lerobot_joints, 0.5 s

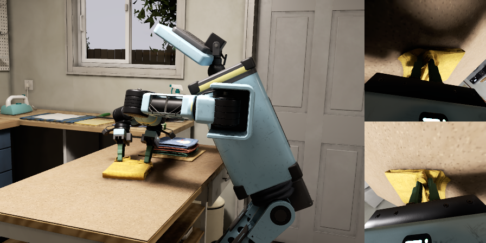R joints 96 28 -76 90 93 -74 -127, 514 -39 878, -11 46 -88, 3 -88 -47, 17. L joints 118 -10 -106 87 91 -102 98, 395 -37 878, 8 46 -88, -3 89 46, 17. Torso joints 412. Base. Camera 8 1483 1291, 15 -98 -15, -99 -16 3
{"right_j1.pos": 96.5, "right_j2.pos": 28.1, "right_j3.pos": -76.1, "right_j4.pos": 89.8, "right_j5.pos": 92.9, "right_j6.pos": -73.9, "right_j7.pos": -126.7, "right_grip.pos": 15, "left_j1.pos": 117.6, "left_j2.pos": -10.4, "left_j3.pos": -105.7, "left_j4.pos": 87.1, "left_j5.pos": 90.9, "left_j6.pos": -102.2, "left_j7.pos": 97.5, "left_grip.pos": 16, "t1.pos": 412.1, "forward.pos": 0.0, "left.pos": 0.0, "turn_left.pos": 0.0}

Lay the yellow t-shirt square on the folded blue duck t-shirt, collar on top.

{"right_j1.pos": 98.6, "right_j2.pos": 28.5, "right_j3.pos": -78.7, "right_j4.pos": 90.0, "right_j5.pos": 92.5, "right_j6.pos": -75.1, "right_j7.pos": -125.6, "right_grip.pos": 16, "left_j1.pos": 117.5, "left_j2.pos": -10.2, "left_j3.pos": -105.1, "left_j4.pos": 87.2, "left_j5.pos": 90.4, "left_j6.pos": -99.2, "left_j7.pos": 97.7, "left_grip.pos": 16, "t1.pos": 413.2, "forward.pos": 0.1, "left.pos": 0.2, "turn_left.pos": 0.0}
